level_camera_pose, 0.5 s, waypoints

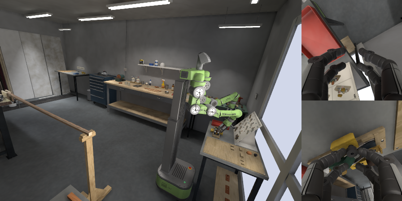R 832 709 1291, -32 92 25, -80 -12 -59, 22, tips 19 -18 147, 18 20 147, -18 16 147, -18 -15 147. L 1081 631 1581, 0 100 0, 89 1 46, 26, tips 18 21 146, 18 -21 147, -18 -21 147, -18 21 147. Base. Camera 766, 3 32 95, 100 -8 0
R708677573468592525420488441022t500500500i500500500m500500500r500500500 L770658645500600500589501546026t500500500i500500500m500500500r500500500 B500500500

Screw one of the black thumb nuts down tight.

R709678573473592527405479477004t500509497i500488496m500491497r500508496 L770658645500600500589500546026
